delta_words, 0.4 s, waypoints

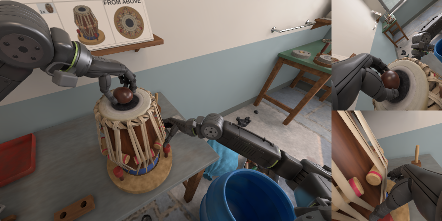R -22 445 337, -76 57 -31, -37 0 93, 81, tips 13 -10 103, 18 90 104, 3 90 105, -10 90 102, -24 88 86. L -112 219 297, 10 99 10, -71 14 -69, 42, tips 13 -13 104, 18 -67 105, 3 -68 105, -11 -61 102, -23 -62 92. Base. Head -14 43. Camera 1292, 0 68 73, 100 0 0

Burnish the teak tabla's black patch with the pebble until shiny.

R left 2 up 1 near 1 tipaway 0t500500500i500500500m500499500l501499500 L left 3 down 3 tipaway 0 close 15t502468490i499520496m501513497r500503499l500500500 B500500500
